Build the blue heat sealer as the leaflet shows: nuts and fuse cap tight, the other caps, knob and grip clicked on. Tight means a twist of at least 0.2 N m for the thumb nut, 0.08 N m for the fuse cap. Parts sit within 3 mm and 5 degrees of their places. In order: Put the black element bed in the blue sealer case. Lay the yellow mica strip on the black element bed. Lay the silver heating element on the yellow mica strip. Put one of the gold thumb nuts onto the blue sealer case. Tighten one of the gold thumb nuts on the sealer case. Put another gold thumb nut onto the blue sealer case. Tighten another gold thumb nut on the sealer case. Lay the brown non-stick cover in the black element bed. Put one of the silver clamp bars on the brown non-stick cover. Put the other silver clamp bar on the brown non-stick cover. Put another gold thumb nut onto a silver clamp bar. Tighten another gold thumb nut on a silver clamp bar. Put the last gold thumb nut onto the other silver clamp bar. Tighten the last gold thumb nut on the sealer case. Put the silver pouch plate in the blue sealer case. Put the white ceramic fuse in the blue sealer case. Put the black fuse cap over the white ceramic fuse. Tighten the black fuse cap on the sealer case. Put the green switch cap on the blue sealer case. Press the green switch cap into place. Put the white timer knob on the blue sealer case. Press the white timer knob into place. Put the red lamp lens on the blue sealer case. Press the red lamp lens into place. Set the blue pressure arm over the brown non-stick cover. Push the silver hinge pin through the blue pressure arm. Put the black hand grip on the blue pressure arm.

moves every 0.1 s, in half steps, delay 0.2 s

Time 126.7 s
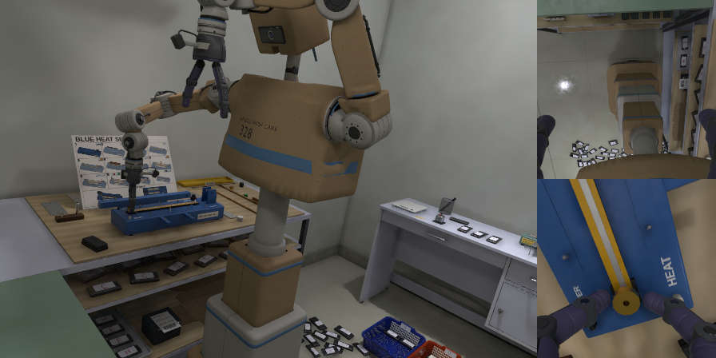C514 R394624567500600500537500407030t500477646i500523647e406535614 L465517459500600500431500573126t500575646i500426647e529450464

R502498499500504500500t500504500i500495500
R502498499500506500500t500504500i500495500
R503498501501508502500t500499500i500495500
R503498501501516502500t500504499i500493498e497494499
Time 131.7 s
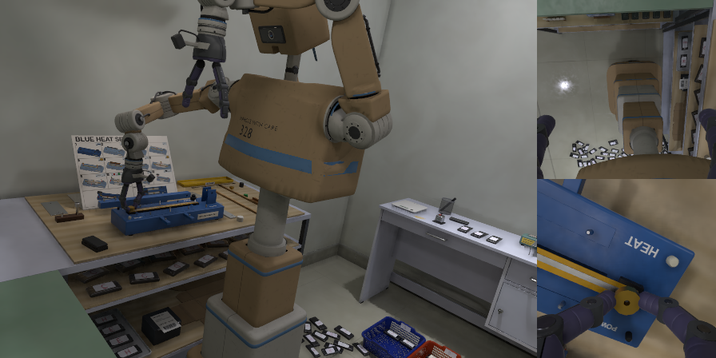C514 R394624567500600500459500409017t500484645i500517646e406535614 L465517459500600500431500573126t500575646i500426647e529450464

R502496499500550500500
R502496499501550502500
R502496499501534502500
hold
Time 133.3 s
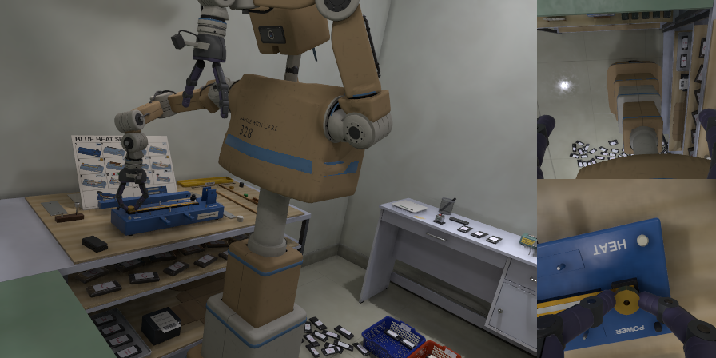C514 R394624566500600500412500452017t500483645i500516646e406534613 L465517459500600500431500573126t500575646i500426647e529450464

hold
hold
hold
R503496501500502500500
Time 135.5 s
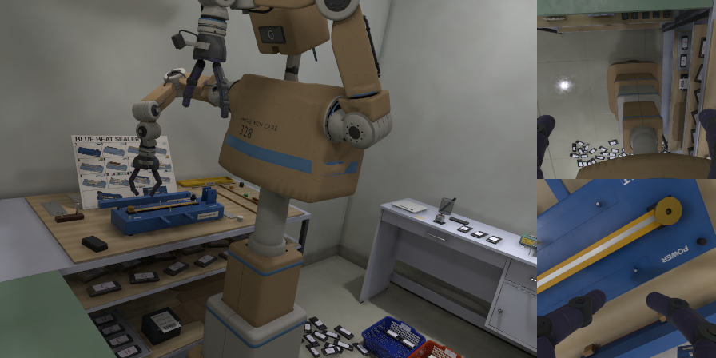C514 R400616594500600500401500488036t500473646i500526647e416507629 L466517459500600500431500573126t500575646i500426647e529450464

R530496622498548501500
R530496622500548500500
R529496619500546500500
R529498619500546500500
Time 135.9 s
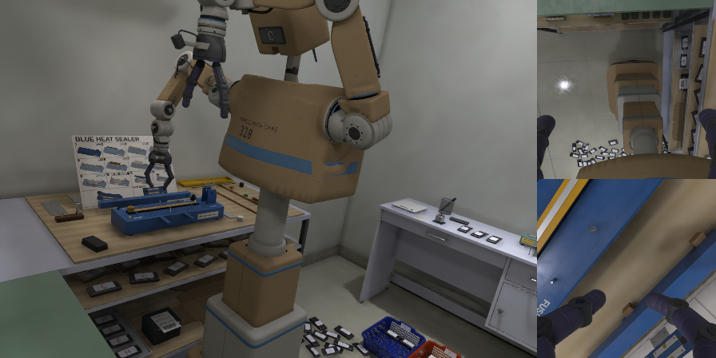C514 R406616619500600500403500523036t500473646i500526647e424494632 L466517459500600500431500573126t500575646i500426647e529451464

R529498619500546500500
R529500619500546500500
R531504618501546502500
R527510600501540502500
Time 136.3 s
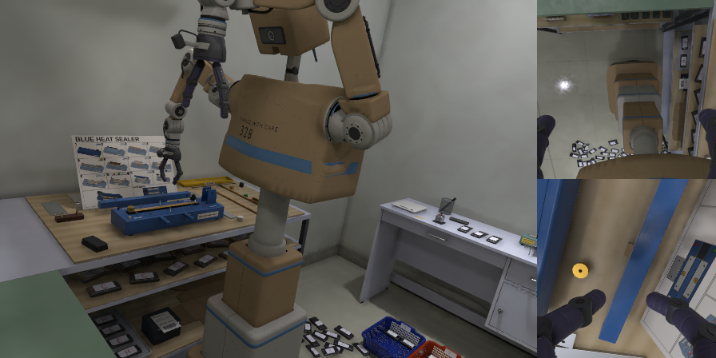C514 R411616645501600500416501555036t500473646i500526647e429493635 L465517459500600500431500573126t500575646i500426647e529451464

R520516574501530502500
R514514546500518500500
R508506518
hold
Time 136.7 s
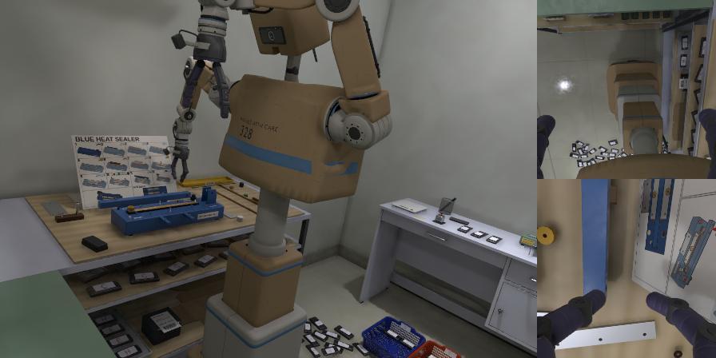C514 R415620662500600499431501572036t500473646i500526647e430499637 L465517459500600500431500573126t500575646i500426647e529451464

R504496498503500501500
hold
hold
B498500500
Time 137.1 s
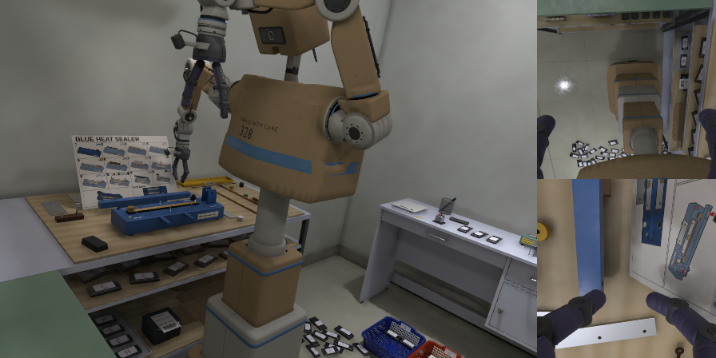C514 R415620662500600500432500573036t500473646i500526647e430499637 L465517459500600500431500573126t500575646i500426647e529451464

B491500500
R503498501 B480500500
B469500500
B459500500
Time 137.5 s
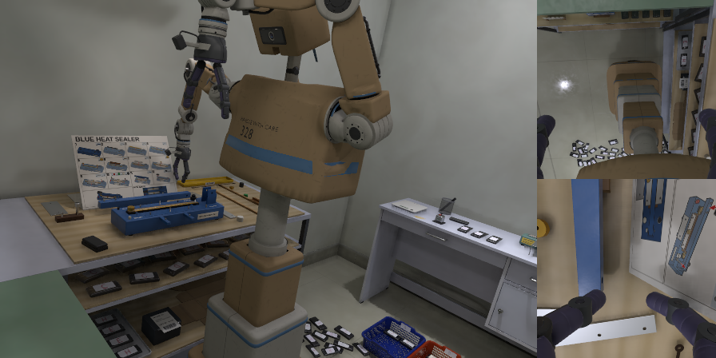C514 R417620665500600500432500573036t500473646i500526647e433499640 L468517461500600500432500573126t500575646i500426647e532451467

B450499500
B444499500
B438499499
B433500499
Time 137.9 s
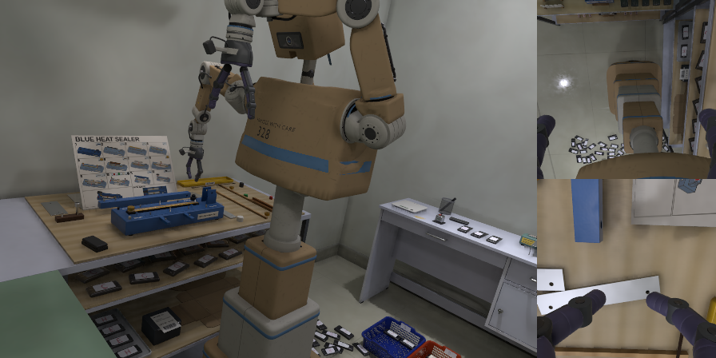C514 R433620680500600500432500573036t500473646i500526647e447499654 L483516476500600500432500573126t500575646i500426647e547451481

B432500500
B433499500
B433499500
B438500499
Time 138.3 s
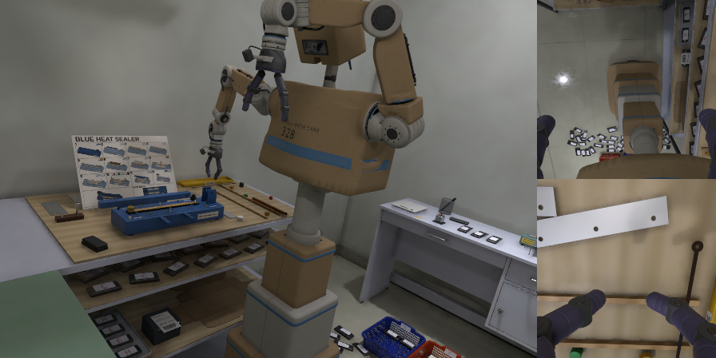C514 R454620699500600500432500573036t500473646i500526647e468499674 L504517496500600500432500573126t500575646i500426647e568451501

B442500499
B448499500
B457499500
B468500500
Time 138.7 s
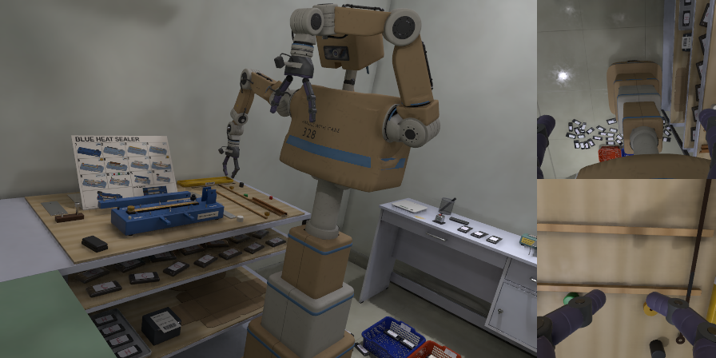C514 R472620717500600500432500573036t500473646i500526647e486499692 L522517513500600500432500573126t500575646i500426647e585451518

B478500500
B489500500
hold
hold
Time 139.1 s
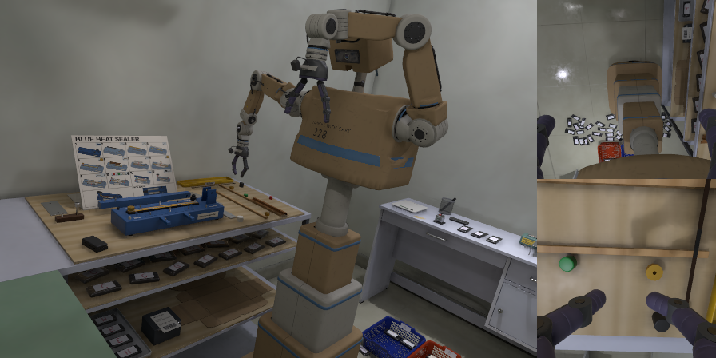C514 R479620724500600500432500573036t500473646i500526647e493499698 L530516521500600500432500573126t500575646i500426647e592451525

hold
hold
hold
R495506509
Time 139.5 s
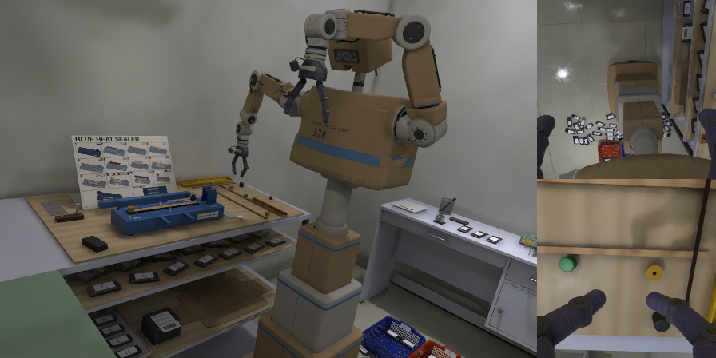C514 R479620723500600500432500573036t500473646i500526647e494499698 L529517520500600500432500573126t500575646i500426647e592451525

R485516515
R478524521
R475528527
R477524523
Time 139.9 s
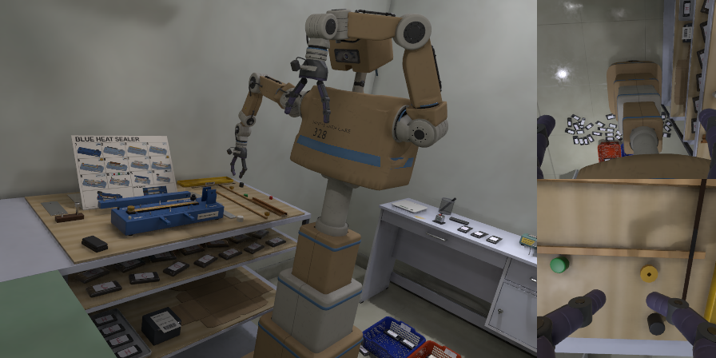C514 R476624727500600500432500573036t500473646i500526647e491505698 L529517520500600500432500573126t500575646i500426647e592451525

R485516515
R494506507
hold
hold
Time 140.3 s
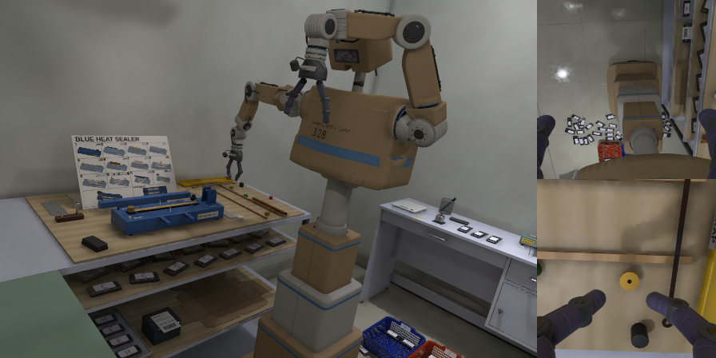C514 R472628730500600500432500573036t500473646i500526647e489512698 L529517520500600500432500573126t500575646i500426647e593451525

R502496499
hold
hold
hold
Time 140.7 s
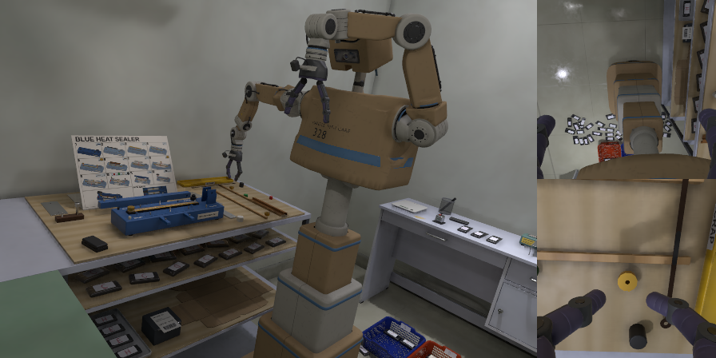C514 R471628730500600500432500573036t500473646i500526647e489512698 L529517520500600500432500573126t500575646i500426647e592451525

Re514504511
Re533502520
R504496498e535504519
Re532512518
Re529516516
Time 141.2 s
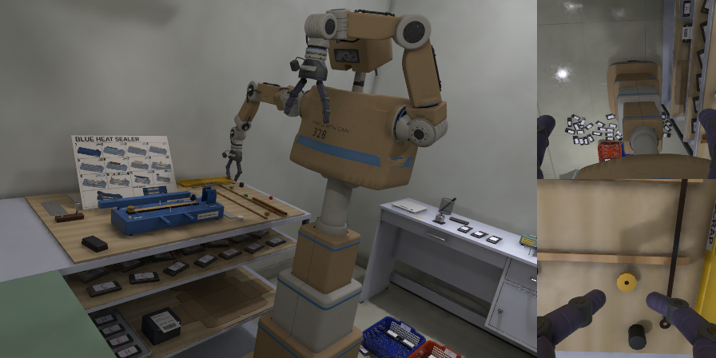C514 R471628730500600500432500573036t500473646i500526647e495512701 L529517520500600500432500573126t500575646i500426647e593451525

Re529520516
Re528526514
Re527530512
Re526534508
